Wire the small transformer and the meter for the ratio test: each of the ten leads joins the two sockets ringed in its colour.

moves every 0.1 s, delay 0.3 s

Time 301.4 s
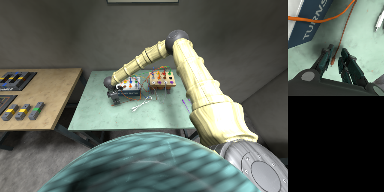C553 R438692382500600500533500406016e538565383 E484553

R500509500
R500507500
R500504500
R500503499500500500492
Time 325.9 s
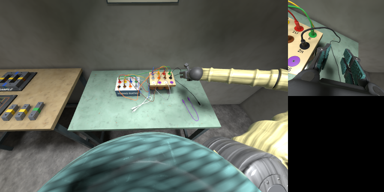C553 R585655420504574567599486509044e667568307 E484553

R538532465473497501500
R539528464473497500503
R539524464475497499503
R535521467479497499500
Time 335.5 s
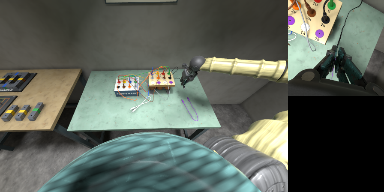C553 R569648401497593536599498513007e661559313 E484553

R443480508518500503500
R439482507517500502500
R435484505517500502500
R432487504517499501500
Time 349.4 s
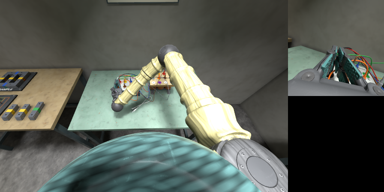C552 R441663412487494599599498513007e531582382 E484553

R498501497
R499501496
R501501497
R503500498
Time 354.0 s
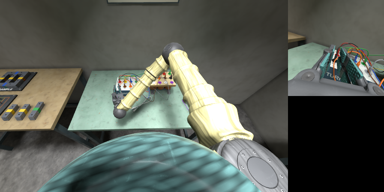C553 R443662393473510596596507526019e540579383 E484553

R527523467458499499500e541472493
R530523462459509496504e525475495
R529521463462520494500e509482498
R526519468465528493500e498489500
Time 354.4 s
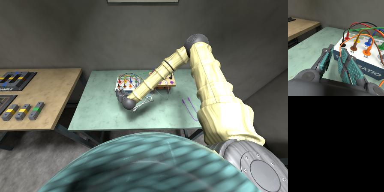C553 R448669387453551572588532535024e565568382 E484553

R520516474468534493500
R515512480470538493500
R511509487472540493500
R507508492474539494500
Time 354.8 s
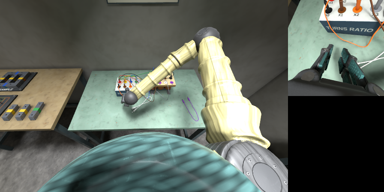C552 R461678372472586543593535491028e571562381 E484553

R503511496479531496500
R501514498486520497500
R500514499493510499500
R499511500498503500500
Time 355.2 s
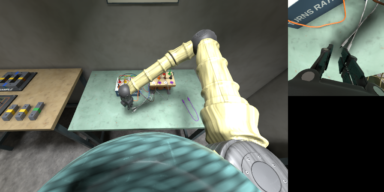C553 R466683365497599513572511432028e570565382 E484553

R500507499
R500502500
hold
hold
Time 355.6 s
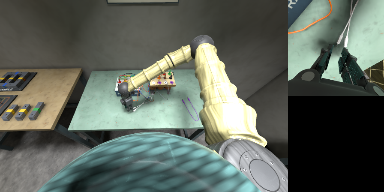C553 R466688365500600500558500418028e570571382 E484553

R500503500500500500485
R499506500
R499508500
R499508500
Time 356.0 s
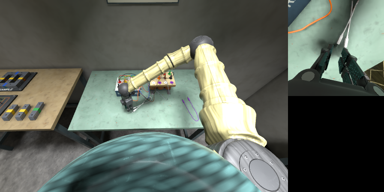C553 R466689365500600500558500419028e569571382 E484553

R500510500
R500512499
R500512499
R500510500
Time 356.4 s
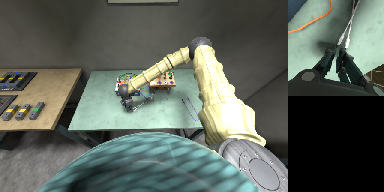C553 R466692365500600500558500419013e568574382 E484553

R499507500
R499505500
R500503500
hold
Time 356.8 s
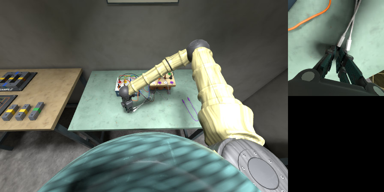C553 R466697365500600500558500419013e567577382 E484553

R500501500500500500494
R500501500500500500494
R500501500500500500492
hold
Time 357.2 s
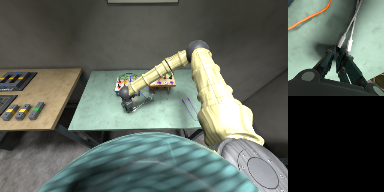C552 R466698365500600500558500419012e567577382 E484553

hold
hold
hold
hold
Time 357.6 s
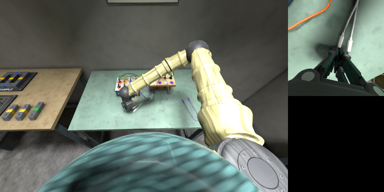C553 R466698365500600500558500419002e567577382 E484553

R502483497500498500500
R505468494500496500500
R509475491500494500500
R513492486500492500500
R516500483500489500500e513500499
R519500482500487500500
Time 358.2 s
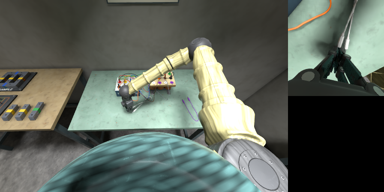C553 R467692364500600500560500420002e569572382 E484553

R521500480500487499500
R521500479500486499500
R520500479500486500500
R520500481499487500500
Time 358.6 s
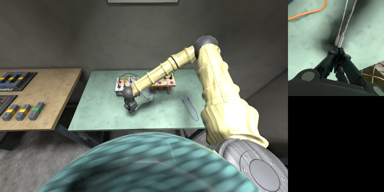C553 R475690356500600501574501433002e576570380 E484553

R518500483499489499500
R515503485500490499500
R510516489500493500500
R506528493500495500513
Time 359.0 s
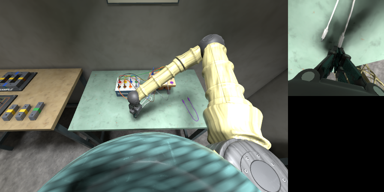C553 R483690348499600500585501447002e581569379 E484553

R504522497
R501508499
hold
hold
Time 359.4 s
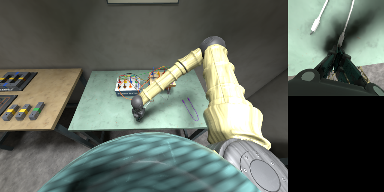C553 R488698343500600500591500458018e581573379 E484553

hold
R500493500
R501485502500500500510
R504478511
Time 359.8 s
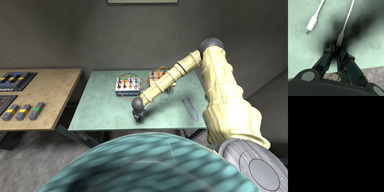C553 R488698343500600500591500458019e581573379 E484553

R509475522500500500521
R515475538e531476489
R519480545500501500505e533481487
R514491533
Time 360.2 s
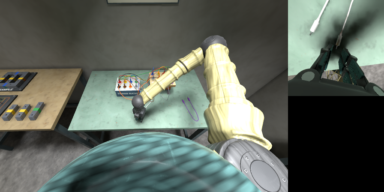C553 R489693345500600500591500458029e584569379 E484553

R506503515500500500500
R501511504
R499512500
R500508499
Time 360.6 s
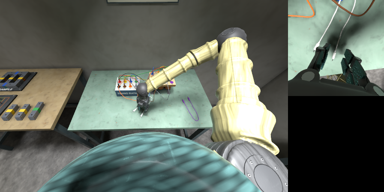C553 R496684361499600500590500457046e595560374 E484553

hold
hold
hold
R499505500500500500470
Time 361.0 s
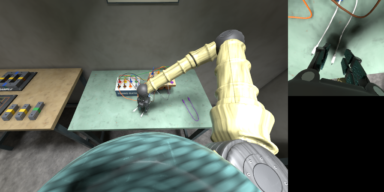C553 R496688362500600500590500457046e595562374 E484553

R500511501
R501515501
R500514501
R500513500
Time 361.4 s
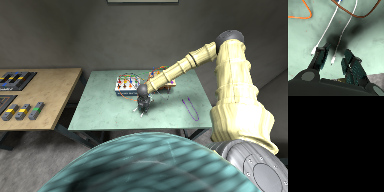C552 R496689362500600500590500457042e595563375 E484553

R500511499
R499509500
R499506500
R500504500
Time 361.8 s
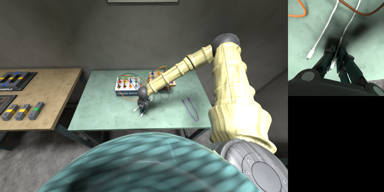C553 R497696362500600500590500457016e593567376 E484553

hold
R500503500500500500485
hold
hold
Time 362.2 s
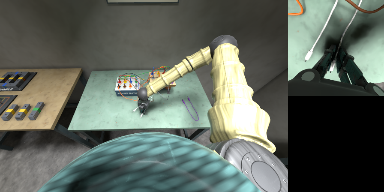C552 R497698362500600500590500457016e592568376 E484553

hold
hold
hold
R500496500
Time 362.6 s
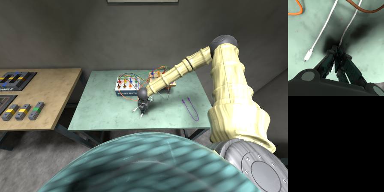C552 R497698362500600500590500457006e592568376 E484553

R501488502
R505476507501500500500
R511467513504499500500
R520463522513497500500e528475486
R527461530522494499500e535477482
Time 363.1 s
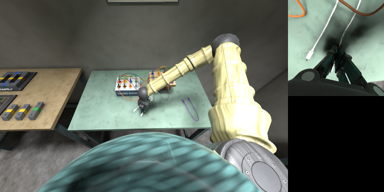C553 R498692363500600501590501457006e595564374 E484553

R531459533526492499500e535476479
R531459533526491498500e536479477
R531458533525491497500
R533457532525491496500
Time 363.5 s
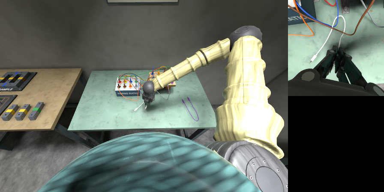C553 R509676375499596528594511467006e609554367 E484553

R533458531525492495500
R534458532526493494500
R533458532527493493500
R532460532528494493500
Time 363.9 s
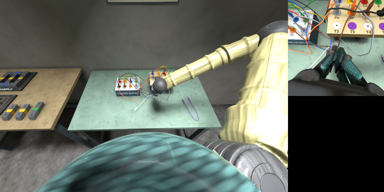C553 R523657389497580560598515485006e627547354 E484553

R530465530531495492500
R525474526533496492500
R516488521533498493500
R507501514531500495500
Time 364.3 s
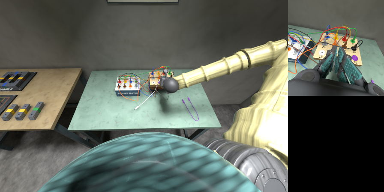C552 R537640403497549587600508499006e641550342 E484553

R500514507525501498500
R496522503517500500500
R497521500509500500500
R499515499
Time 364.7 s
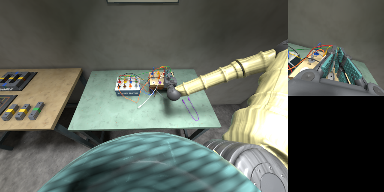C553 R541639409498509600600500502006e637559348 E484553

R502507499
R505502500
R507499500
R507499500
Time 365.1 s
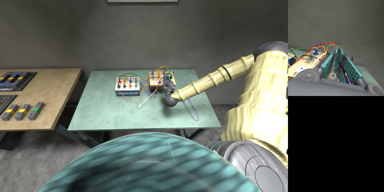C553 R541646410498500600600500502006e632565353 E484553

R504497500
R502495500
hold
hold
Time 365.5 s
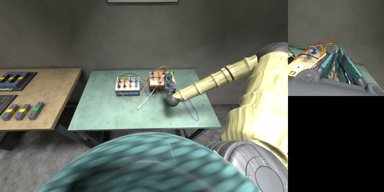C553 R544646410498501600600500502006e634564351 E484553

R499499500
hold
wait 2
R496501500500500499500
R493503500
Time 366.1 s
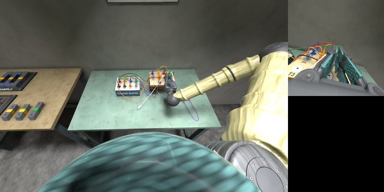C553 R544644410498501600600500502006e635564350 E484553

R493504500
R495505500
R498504500
R501502499
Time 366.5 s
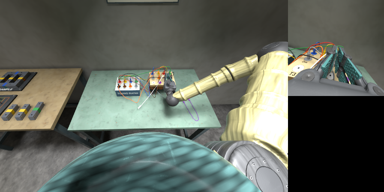C553 R543645410498501600600499502006e633564351 E484553

R506501499
R510500499
R513499499
R515500499
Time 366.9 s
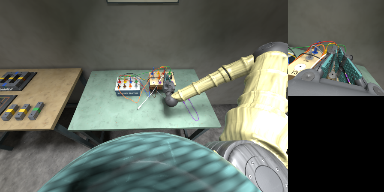C553 R542647410498501600600499502006e633565352 E484553

R514500499
R511499499
R504497499
R498496499
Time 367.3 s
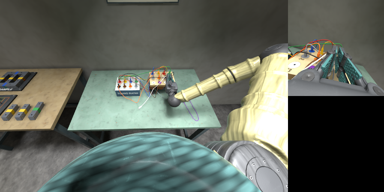C553 R547647410498501600600499502006e637565348 E484553

R491495500
R487496501
R487497501
R489499500
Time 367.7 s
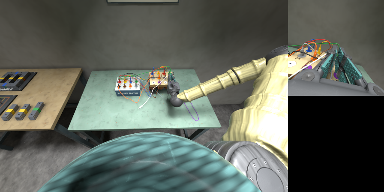C553 R550646409498501600600500502006e640564345 E484553

R494499500
R498499500
hold
hold
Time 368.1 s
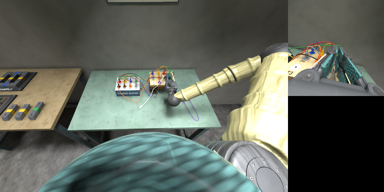C553 R545645410498501600600499502006e636564350 E484553

R499502500
R499504500500500499500
R499504500
R499504500
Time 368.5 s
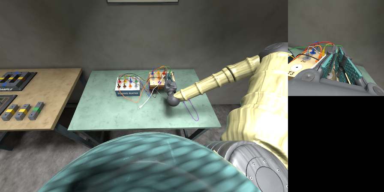C553 R544645410498501600600500502006e635564350 E484553

R499504499
R499505499
hold
R500501500
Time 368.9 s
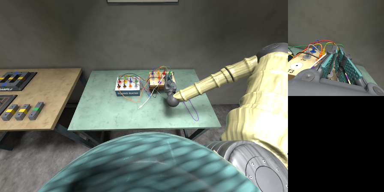C553 R544647410498501600600499502006e634565351 E484553

hold
hold
R500503500
R499507500
R499510500499500500500e494503505
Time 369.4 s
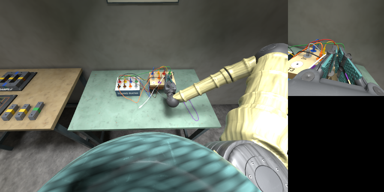C553 R544648410498501600600499502006e634566351 E484553

R500510500498500500500e495501504
R500511500497500500500
R500511500496500500500
R500509499
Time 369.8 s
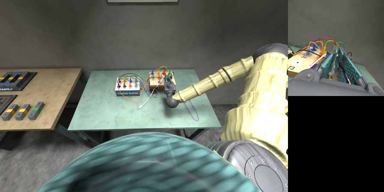C552 R544650410498501600600499502006e632566353 E484553

hold
hold
R500504500498500500500
R500499500500500500500
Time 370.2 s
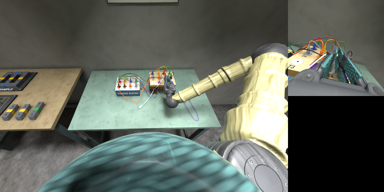C552 R544651411498501600600499502006e632567354 E484553

hold
R500498500
hold
hold
R499498499501500500512
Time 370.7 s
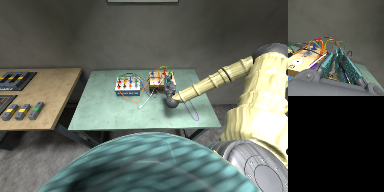C553 R544650410498501600600499502006e632566352 E484553

hold
R500499499
hold
R500501499
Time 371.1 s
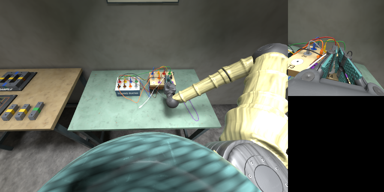C553 R544650410498501600600499502014e632566352 E484553

R500500493
R500499483
R500496469
R500493460
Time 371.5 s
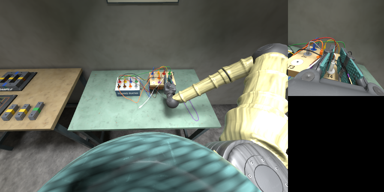C553 R544650410498501600600499502018e632567353 E484553

R499493467498499499500
R495498481493499500508
R487516496481498504500
R480532506470497508514
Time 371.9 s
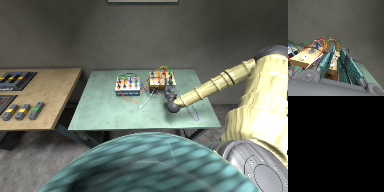C553 R544649398498501600600499502018e635568350 E484553

R472533503466499510500e494484504
R465527495466503511506e483482514
R459521489467507510500e472483522
R457518485468510509506e464484526
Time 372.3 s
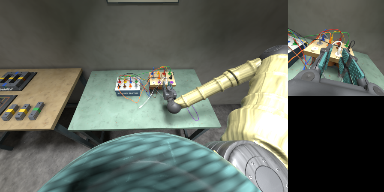C553 R538657395494533594600508504032e636564349 E484553

R458517483470514507500
R460516483471517506500
R462518484470521505500
R464520486470523505500
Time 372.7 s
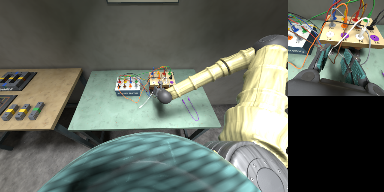C553 R523666391495568573597520488045e625559357 E484553

R466523489471526504500
R471525491474526502500
R479525494482518501500
R489523497491508501500
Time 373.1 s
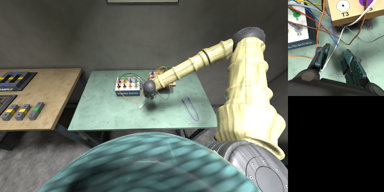C553 R505675383506594533584513447045e602559371 E484553

R496518499497503501500
R499512500
R500506500
hold
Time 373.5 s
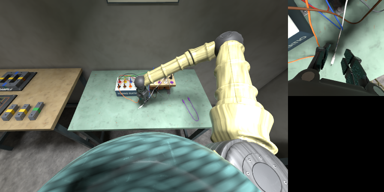C553 R497685381509599509569500428045e594566375 E484553

hold
R501500499
R501501499500500500471
R501506498
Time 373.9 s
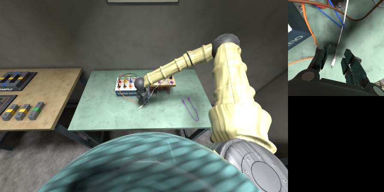C553 R497688381509599509569500428045e594567375 E484553

R501511498
R500513498
R500514498
R500513499
